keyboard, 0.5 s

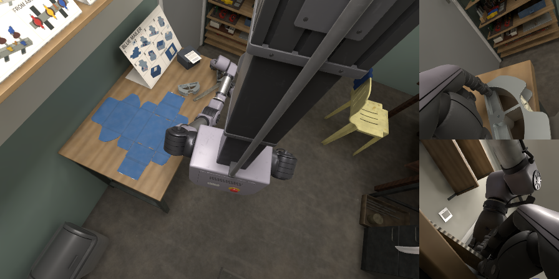R 200 1102 919, -65 7 76, -9 -100 1, 0, tips 15 39 123, 21 53 125, 5 54 125, -11 54 121, -29 50 109. L 163 1085 1002, 0 100 1, 11 1 -99, 55, tips 16 -2 124, 25 -99 126, 5 -43 74, -11 -40 66, -27 -37 60. Base. Camera 1940, 9 90 42, 99 -10 0

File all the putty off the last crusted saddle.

R> d17 w16 L> z27
